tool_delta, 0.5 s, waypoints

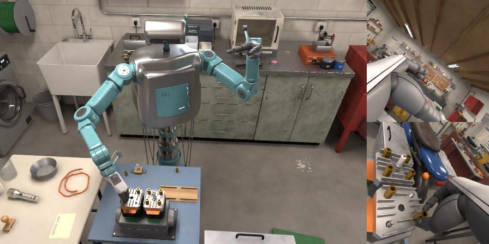R -261 1026 755, 0 100 0, 66 0 -75, 7, tips 16 31 125, 17 63 125, 7 45 69. L 222 463 1017, -80 -5 -60, -59 27 76, 96, tips 15 12 123, 21 -106 124, 4 -106 125. Base. Camera 2015, 0 62 78, 100 0 0

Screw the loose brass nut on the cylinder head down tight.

R500500500500500500493t493512499i508488498m500500499 B500500500
